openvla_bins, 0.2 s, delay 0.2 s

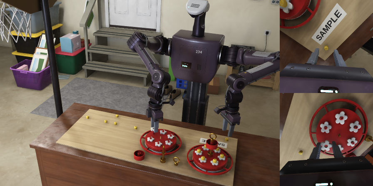R 76 182 1528, -1 89 46, 29 44 -85, 34. L 459 201 1536, -2 88 47, -26 -45 85, 45. Base. Camera 954, 1 -89 -46

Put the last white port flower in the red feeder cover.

127 128 128 128 128 128 56 128 129 128 128 127 128 105 128 128 128
